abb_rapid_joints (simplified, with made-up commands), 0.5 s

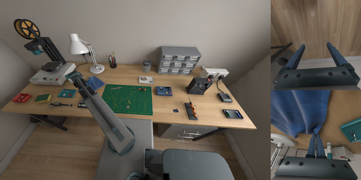R joints 43 75 75 -6 -56 7, 536 -652 31, 35 -44 -83, 75 66 -4, 3. L joints 0 162 181 0 -90 0, 794 170 -11, 0 0 -100, 0 100 0, 80. Torso joints 519. Camera -33 -77 684, 4 -63 -78, -100 -7 0
T_ROB_R: MoveAbsJ [43.1,75.1,75.1,-5.7,-56.0,6.5], v10, fine, tool0;
T_ROB_R: g_MoveTo 2.6;
T_ROB_L: MoveAbsJ [0.0,162.4,180.5,0.0,-90.1,0.0], v10, fine, tool0;
T_ROB_L: g_MoveTo 80.0;
Set_torso [519.0];

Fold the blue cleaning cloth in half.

T_ROB_R: MoveAbsJ [48.4,45.7,45.7,13.0,-42.7,-17.3], v300, fine, tool0;
T_ROB_R: g_MoveTo 0.0;
